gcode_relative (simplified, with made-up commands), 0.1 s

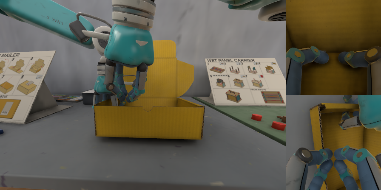R 382 35 119, 37 16 -92, 63 -77 12, 8, tips 0 -11 122, 11 0 122, 0 10 122, -10 0 122. L 467 109 35, 1 4 -100, -78 -62 -3, 14, tips 0 19 117, 18 0 117, 0 -9 113, -7 0 114. Base. Head 0 12. Camera 172 0 163, 98 0 -21, 0 -100 0

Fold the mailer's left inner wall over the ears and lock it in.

T1 G91 G1 X0.7 Y20.5 Z-1.1 A0.8 B-0.6 C0.5 S3.6
T1 M100 (thumb) 0.0 -10.3 5.3
T1 M100 (index) 13.6 0.0 7.5
T1 M100 (middle) 0.0 14.9 8.2
T1 M100 (ring) -14.5 0.0 8.3
T2 G91 G1 X0.0 Y0.0 Z0.0 A0.0 B0.0 C0.0 S0.0
T2 M100 (middle) 0.0 -2.0 1.1
T2 M100 (ring) -3.0 0.0 3.9
